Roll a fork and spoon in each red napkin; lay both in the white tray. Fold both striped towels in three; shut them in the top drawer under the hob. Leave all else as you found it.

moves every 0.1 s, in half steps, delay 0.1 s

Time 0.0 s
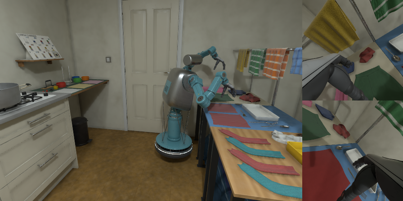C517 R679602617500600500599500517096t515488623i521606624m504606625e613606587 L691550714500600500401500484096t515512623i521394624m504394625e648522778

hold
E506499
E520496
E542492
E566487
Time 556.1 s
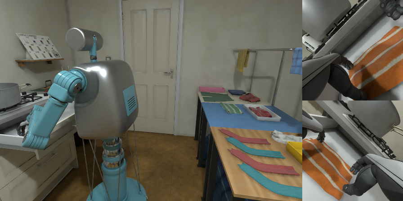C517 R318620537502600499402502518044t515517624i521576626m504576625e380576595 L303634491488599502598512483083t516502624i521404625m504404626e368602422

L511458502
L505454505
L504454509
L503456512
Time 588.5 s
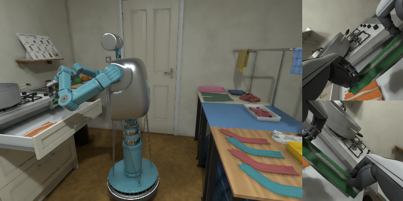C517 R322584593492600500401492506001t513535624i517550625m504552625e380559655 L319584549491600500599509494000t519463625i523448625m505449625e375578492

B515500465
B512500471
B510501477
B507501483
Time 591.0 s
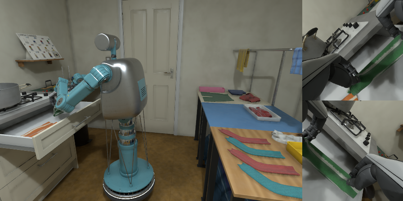C517 R315611615502600500402502519001t513535624i517550625m504552625e388570664 L307611571501600500598499481000t519463625i523448625m505449625e363587505

R500558502 L501558496
R513552501500500498500 L511554496500500498500
R526546499499500494500 L525546493499498496500
R538536496498500492500 L537536490499498494500e515514483
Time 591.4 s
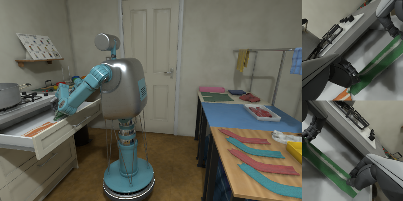C517 R317623614503600499402503519001t513535624i517550625m504552625e390574663 L309623571503600500598497481000t519463625i523448625m505449625e366591504

R544530495498500492500 L543530489498500492500
R544524495500500492500 L545524491498500490500
R540520496500500492500 L541520491498500490500
R534514497498500492500 L533514491498500492500
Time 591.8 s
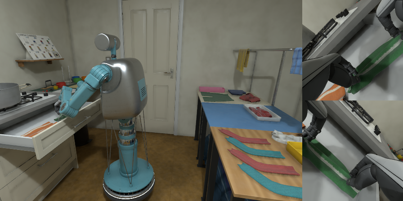C517 R325628613508600498402509518001t513535624i517550625m504552625e394578664 L318628569509600499598491482000t519463625i523448625m505449625e370594501

R526508499499500494500e506498509 L525510493499500494500
R515504501
L504502497498500498500
hold
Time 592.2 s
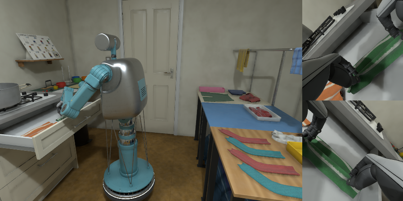C517 R330630612511599498402512518001t513535624i517550625m504552625e395579666 L322630568512599498598488481000t519463625i523448625m505449625e372596500

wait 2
R498502502 L498502498
R495504503 L496504499
R493508504 L492508500
R491510504 L489510498
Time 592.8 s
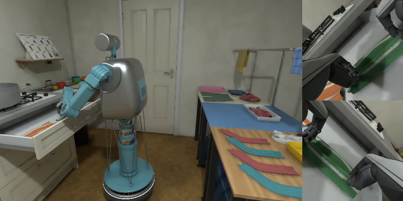C517 R329630612512599498402512518001t513535624i517550625m504552625e395579665 L322630568512599498597488481000t519463625i523448625m505449625e372596500

R491512504 L487512499
R489512504 L488512501500500502500
R487512507500500502500 L488512501501500504500
R487512507501500504500 L488512501501500504500
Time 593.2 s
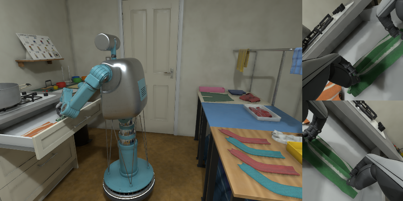C517 R327633612512599498402512518001t513535625i517550625m504552625e395579664 L320632569512599498598488482000t519463625i523448625m505449625e372595501

R489512504503500505500 L485514499501500506500
R489512504503502505500 L487514499501500506500
R491510504501500506500 L489512498499500506500
R495510503501500506500 L493510497499500506500
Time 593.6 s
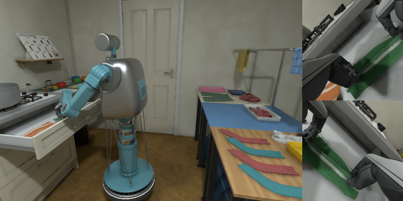C517 R324635613508600499402508519001t513535625i517550625m504552625e395580663 L317634569508600499598492481000t519463625i523448625m505449625e372596501

R497510505501500506500 L496508499499500506500
R499510504501500506500 L495508497501500506500
R499510504501500506500 L498508498501500506500
R499508504503502505500 L499508496501500506500
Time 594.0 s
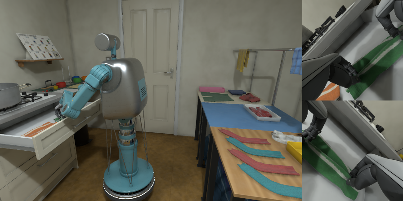C517 R323636613504600499402504518001t513535625i517550625m504552625e396581663 L315635569504600500598496481000t519463625i523448625m505449625e373596501

R501506504503502504500
L499506496498498502500
R501504504500500502500
hold
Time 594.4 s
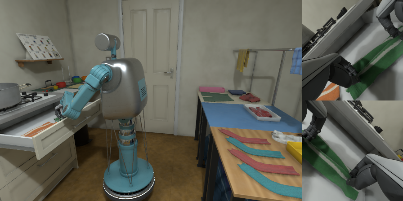C517 R323636613501600500402501519001t513535625i517550625m504552625e396582663 L315636569501600500598500481000t519463625i523448625m505449625e374597500

hold
R501502504 L500502498
R503500504 L502500498
R507498503 L505498497
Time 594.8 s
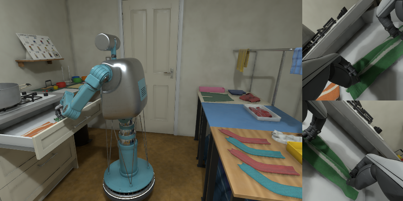C517 R323636613500600499402500519001t513535625i517550625m504552625e396582664 L315636569500600500598500482000t519463625i523448625m505449625e374597500

R511496502 L509498494500500502500
R515498501 L513498493
R516502501502500502500 L517500494
R518504500 L517504494
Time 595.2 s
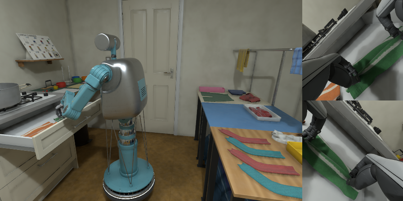C517 R325635613500600499402500519001t513535625i517550625m504552625e397582665 L317635569499600501598501481000t519463625i523448625m505449625e375598499

R518504500 L517504494498500502500
R518504500500500500500 L515504495
R516504501500500502500 L515504495
R516506501 L517506494500500502500
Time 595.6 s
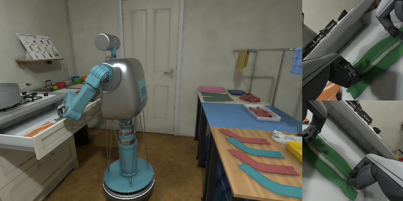C517 R328635612499600500402499518001t513535625i517550625m504552625e399583666 L321635568498600500598502481000t519463625i523448625m505449625e376599498

R516508501500500502500 L517508494
R513508501 L511508496
R509506502502500502500 L507508496498500502500
R506504501
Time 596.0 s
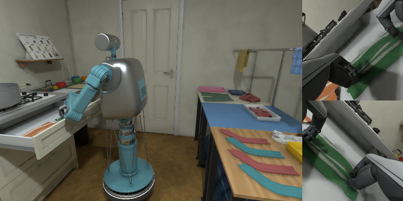C517 R331636612497600500402497518001t513535625i517550625m504552625e401584667 L324636568497600501598503481000t519463625i523448625m505449625e378600496

hold
hold
L499502496
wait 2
R501504504t504520493i502488495m500495498 Lt498480492i497511495m500504497
Rt503504498i503502500m500508500 L499504496t497495497i498497499m500492500
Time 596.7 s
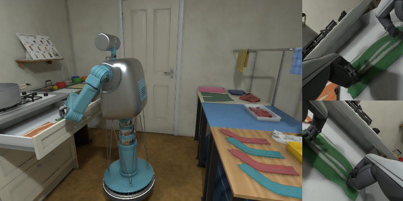C517 R332636612496600501402496518001t513535625i517550625m504552625e401584667 L324636568496600501598504481000t519463625i523448625m505449625e379600496

R501504504t502487500i503523502m500517500 Lt496512499i499483500m500484500
R500504502t501480500i502524501m500521500 L499504496t497519500i500482500m500481500
R500504500t500478500i501521499m500516500e496496503 L500504500t497522501i500480500m500484500
Rt500488500i501512498m500513500 Lt499512500i500489500m500489500
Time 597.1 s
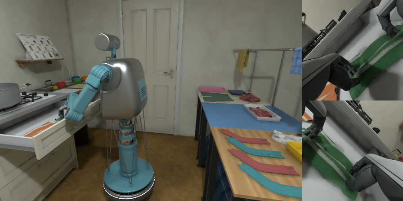C517 R332637612497600501402497518024t515527624i521567627m504566625e401585667 L324637567496600500598504481020t516470624i521435625m504436625e379600496

R500502500t500494500i500506499m500507500 L500504502i500495500
R500504500 Lt500502500
Rt500498500
L500504500
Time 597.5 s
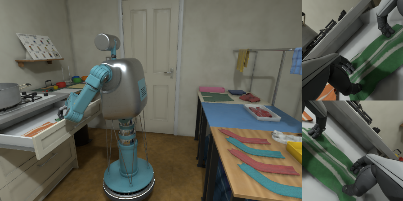C517 R332637612497600501402496518048t515515624i521578626m504578625e401584667 L324637568496600500598504481042t515482624i521425625m504425625e379601496

R500504500
hold
L500506500t501502501
R500506500t499499500
hold
hold
Lt502501500
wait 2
R502494500t500500501 L502496500
R502482500 L502484500
R500466500 L500466500500500500500e487488499
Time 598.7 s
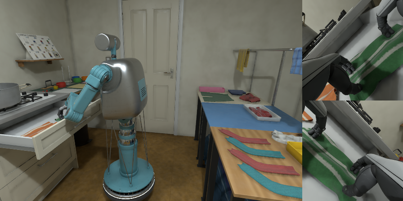C517 R332637612497600501402497518049t515514624i521578626m504578625e401584667 L324637567497600500598503481042t515482624i521425625m504425625e379601496

R498454500t500501500 L498454500t499500500e480484500
R498450500500500498500 L498450500500500498500t499499500
R496450501499500496500 L496450501499500496500
R494448501499500496500 L494450501
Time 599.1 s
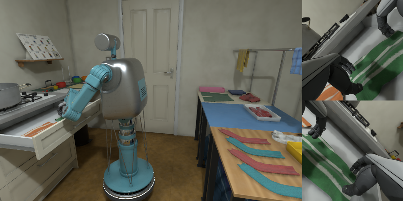C517 R332629612497600501402497518048t515515625i521578626m504578625e399581668 L324628567497600500598503481042t516482625i521425625m504425625e376598496

R494452501499500496500 L494452501499500496500
R494460501 L494460501
R496472501500500498500 L496470503
R498486500 L498486502
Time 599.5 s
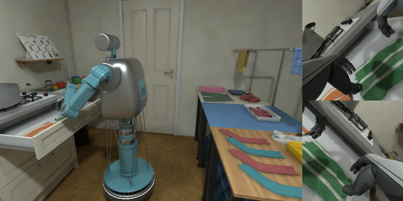C517 R331619612500600500402500518048t515515625i521578626m504578625e396577669 L323618568500600500598500481042t515482625i521425625m504425625e372595498

L498496500
R500500500
hold
hold
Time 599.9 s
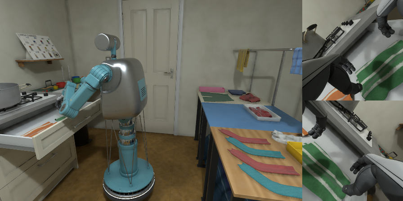C517 R330617612500600500402500518048t515515625i521578626m504578625e396576669 L322616568500600500598500481042t515482625i521425625m504425625e371595499

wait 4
R500506502t500495500i500505500m500505500 L500500502
R501514504t500489500i500511500m500511500e503498504
R499524506500500502500t500486500i500514500m500514500
R500530508
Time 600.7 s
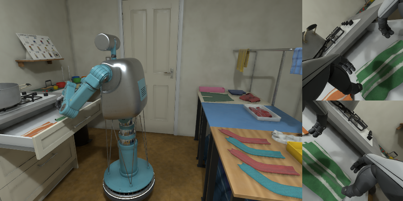C517 R331619613500600500402500518062t515509625i521585626m504585625e396576669 L323616568500600500598500481042t515482625i521425625m504425625e371595499

R501536506
R499534506500500502500
R499532504
R501534504500498502500
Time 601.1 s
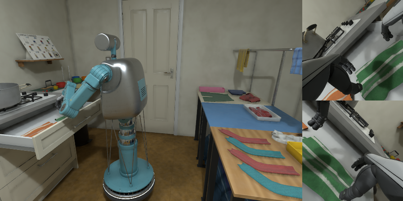C517 R330626614499600500402499518077t515501625i521593626m504593625e399579669 L323617568500600500598500481042t515482625i521425625m504425625e371595499

R500534502
R500534500
R500534500
R500534500
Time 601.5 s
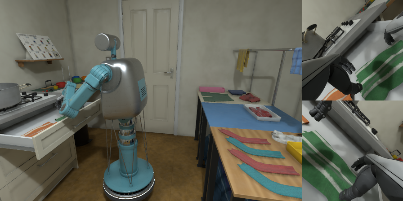C517 R330633615498600501402498518078t515501625i521593626m504593625e401582669 L323616568500600500598500481042t515482625i521425625m504425625e371595499

R500528500
R500518500
R500510500t500502500i500499500m500499500e498498500
Rt501506500i500496500m500497500
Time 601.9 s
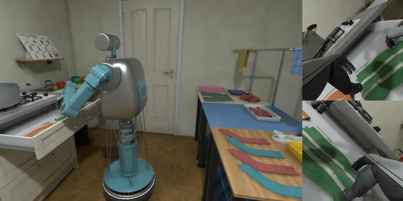C517 R330638615498600500402498517078t515500625i521593626m504593625e402584668 L323616568500600500598500481042t515482625i521425625m504425625e371595499

Rt501510501i500494501m500496500
Rm500496500
Rt501507500i500497500
Rt501503500i500500499m500499500
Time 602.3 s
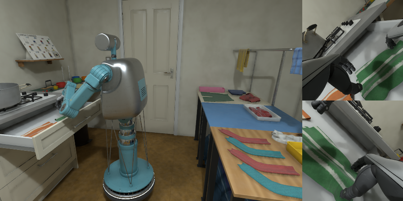C517 R330638614499600500402499517068t515505625i521587626m504589625e401583668 L323616568500600500598500481042t515482625i521425625m504425625e371595499

Rt501501500
Rt500502500i500500499m500499500
Rt501500500i500501500m500501500
R498506502t500493500i500508501m500507501
Rt500486499i500513500m500515500
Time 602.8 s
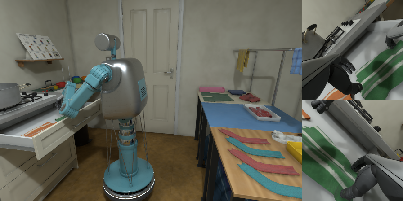C517 R330638614499600500402499517068t515505625i521587625m504588625e401583668 L323616568500600500598500481042t515482625i521425625m504425625e371595499

R498506500t500484499i500513500m500516500
Rt501486497i500509498
R498504500t501490497i500507498
Ri500504499
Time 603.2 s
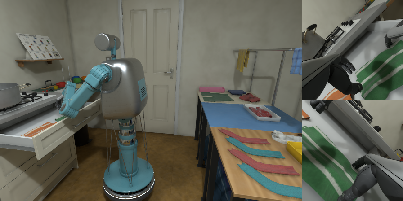C517 R330638615498600500402498518096t515489623i521602625m504605626e401583668 L323617568500600500598500481042t515482625i521425625m504425625e371595499

R498502500m500501500
R498502500
Rt500501500
R498502502
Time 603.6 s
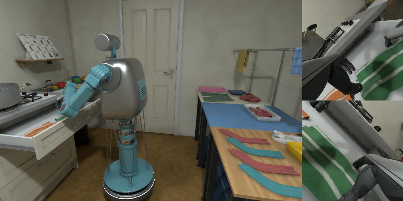C517 R329638615498600500402498517096t515484621i521606624m504606626e401583667 L323616568500600500598500481042t515482625i521425625m504425625e371595499

R496502503t501503501
Rt501505501
Rt501506502
Rt500506501
Rt500506501
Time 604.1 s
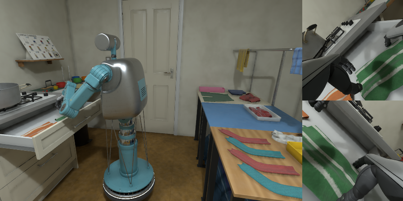C517 R329638615498600500402498517096t516487622i521606624m504606626e401583667 L323616568500600500598500481042t515482625i521425625m504425625e371595499

Rt500507501
Rt500506501
Rt500504501
Rt500502500
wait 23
R500492500
R500480500
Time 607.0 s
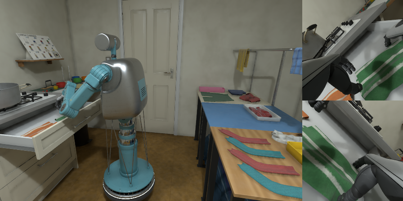C517 R329638615499600500402499517096t516492622i521606624m504606626e401583667 L323616568500600500598500481042t515482625i521425625m504425625e371595499

R500464500t500499501
R500454500t500497501
R500448500t500496501
R500448500
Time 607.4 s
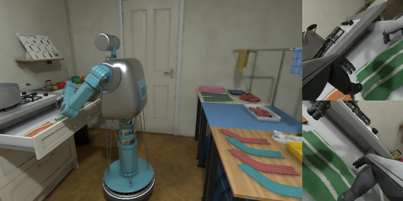C517 R329632615498600500402498518096t516491623i521606624m504606626e400581669 L323616568500600500598500481042t515482625i521425625m504425625e371595499

R502448500t500498500
R502450500e488476509
R502460500
R502472500
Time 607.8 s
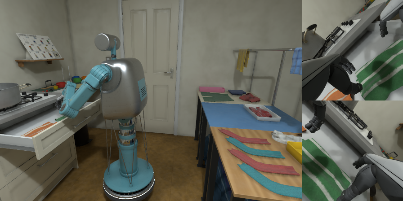C517 R329620615498600500402498518096t516488623i521606624m504606626e398577670 L323616568500600500598500481042t515482625i521425625m504425625e371595499

R502484500
R500494500
hold
hold
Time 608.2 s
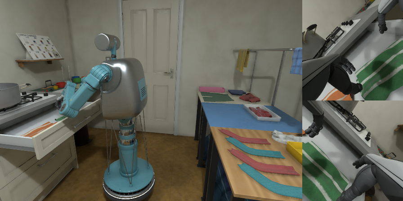C517 R329617615498600501402498518096t516488623i521606624m504606626e397575671 L323616568500600500598500481042t515482625i521425625m504425625e371595499

hold
R502490508t499502501i500498501m500498500 L500496498
R504478518 L501488496500500502500
R508466529 L501480494501500504500
R512462538 L502476491501500506500
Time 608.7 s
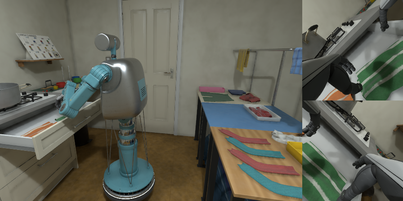C517 R330613617498600500402498518096t515489623i521604625m504605626e397574672 L323615567499600500598501481042t515482625i521425625m504425625e371594499

R517470552 L502472489501498506500
R520480565 L501470485501498506500
R522488573500500502500 L503468483502500508500
R522494575e556474552 L504468481502500508500
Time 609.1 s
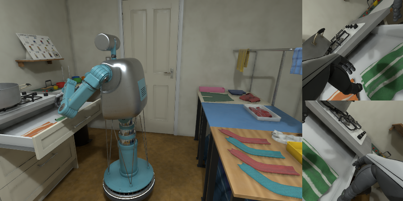C517 R334608629498600500402498518096t515490624i521604625m504604626e403570680 L323609565494600501598506482042t515482625i521425625m504425625e370594497

R522496575 L504472479502500508500
R522498573500500502500 L503474477502500510500
R524500573 L505476474502500512500
R524498575 L504478472502500512500e504492469
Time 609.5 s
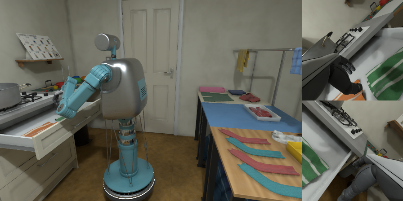C517 R338607645496600501402496517096t515490624i521604625m504604626e416565690 L323603560487599503598513482042t515482625i521425625m504425625e370593493

R524498575 L504480471500500510500
R522500573500500502500 L506482470500500510500
R521500569 L506486472502498510500
R519500561 L507488474502498508500
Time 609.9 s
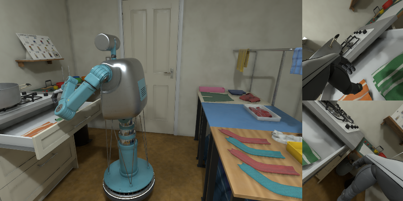C517 R343607661495600501402495517096t515490624i521604625m504604626e429559697 L324598554479598504596521482042t515482625i521425625m504425625e372592486

R516500548 L504492479501500506500
R511500532 L501494485501500506500
R506500517 L500498492
R501500506
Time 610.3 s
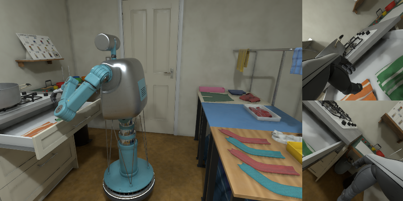C517 R346607670495600501402495517096t515490624i521604625m504604626e437555700 L325597550474597505595526483042t515482625i521425625m504425625e374591481

hold
hold
L502502512499500496500t500506500i500495500m500494500
R500500500500500502500 L503506524498500492500t500511500i500489500m500489500
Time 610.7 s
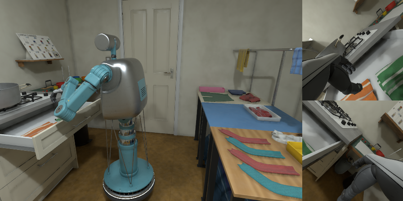C517 R346607670495600501402495517096t515490624i521604625m504604626e438554700 L325597550475597505595526483042t515482625i521425625m504425625e374591480

L504510536498502490500t500516500i500484500m500484500
L506514546497500486500t500517500i500483500m500483500
L505518554497500484500
L507524560496500482500
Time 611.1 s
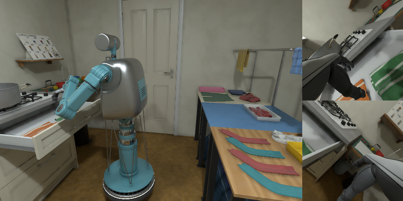C517 R346607670494600501402494517096t515490624i521604625m504604626e438554700 L326599558483599503597517483077t515499625i521406626m504407625e371592488

L507526560498500480500
L507528560498500480500e488498558
L504530558496500482500
L504532558497500484500
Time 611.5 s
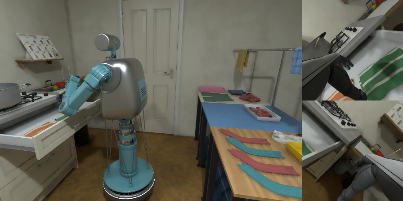C517 R346607670494600501402494517096t515490624i521604625m504604626e438554700 L328605571497600500598503483085t515503625i521403625m504403625e368593502

L506534556499500488500e490490541
L506534556500500490500e480478529
L505536552498500490500e475470526
L505540552499500488500e480474529
